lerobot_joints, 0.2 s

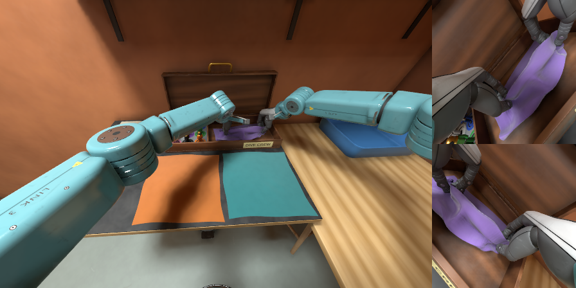R joints 110 36 -116 70 -92 37 -152, 696 -241 25, 1 4 -100, 98 21 2, 0, tips 15 41 122, 22 55 124, 4 56 124. L joints 94 -12 -86 38 53 -57 47, 692 -76 24, 6 -1 -100, -98 20 -6, 0, tips 15 -40 123, 21 -53 125, 4 -56 124. Torso joints 227. Base. Head -3 43. Camera 185 -4 426, 73 -4 -68, -5 -100 0
{"right_j1.pos": 110.0, "right_j2.pos": 36.2, "right_j3.pos": -115.9, "right_j4.pos": 70.2, "right_j5.pos": -91.9, "right_j6.pos": 36.9, "right_j7.pos": -151.6, "right_grip.pos": 0, "right_thumb_x.pos": 15.2, "right_thumb_y.pos": 40.9, "right_thumb_z.pos": 122.3, "right_index_x.pos": 21.8, "right_index_y.pos": 54.5, "right_index_z.pos": 124.2, "right_middle_x.pos": 3.8, "right_middle_y.pos": 56.3, "right_middle_z.pos": 123.5, "left_j1.pos": 94.1, "left_j2.pos": -11.5, "left_j3.pos": -86.4, "left_j4.pos": 37.5, "left_j5.pos": 53.4, "left_j6.pos": -57.0, "left_j7.pos": 46.7, "left_grip.pos": 0, "left_thumb_x.pos": 15.3, "left_thumb_y.pos": -40.1, "left_thumb_z.pos": 122.6, "left_index_x.pos": 21.0, "left_index_y.pos": -53.3, "left_index_z.pos": 124.8, "left_middle_x.pos": 3.9, "left_middle_y.pos": -56.3, "left_middle_z.pos": 123.8, "t1.pos": 227.3, "forward.pos": 0.0, "left.pos": 0.0, "turn_left.pos": 0.0, "pan.pos": -2.9, "tilt.pos": 43.0}

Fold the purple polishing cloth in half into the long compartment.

{"right_j1.pos": 110.2, "right_j2.pos": 36.3, "right_j3.pos": -115.8, "right_j4.pos": 70.3, "right_j5.pos": -91.8, "right_j6.pos": 37.1, "right_j7.pos": -151.7, "right_grip.pos": 0, "right_thumb_x.pos": 16.3, "right_thumb_y.pos": 49.4, "right_thumb_z.pos": 119.0, "right_index_x.pos": 20.6, "right_index_y.pos": 47.7, "right_index_z.pos": 121.4, "right_middle_x.pos": 3.9, "right_middle_y.pos": 55.8, "right_middle_z.pos": 123.6, "left_j1.pos": 94.2, "left_j2.pos": -11.1, "left_j3.pos": -86.4, "left_j4.pos": 38.4, "left_j5.pos": 53.3, "left_j6.pos": -57.3, "left_j7.pos": 47.2, "left_grip.pos": 0, "left_thumb_x.pos": 16.9, "left_thumb_y.pos": -49.7, "left_thumb_z.pos": 119.3, "left_index_x.pos": 20.0, "left_index_y.pos": -44.0, "left_index_z.pos": 121.5, "left_middle_x.pos": 4.8, "left_middle_y.pos": -53.3, "left_middle_z.pos": 123.6, "t1.pos": 227.3, "forward.pos": 0.0, "left.pos": 0.1, "turn_left.pos": 0.0, "pan.pos": -2.9, "tilt.pos": 42.8}
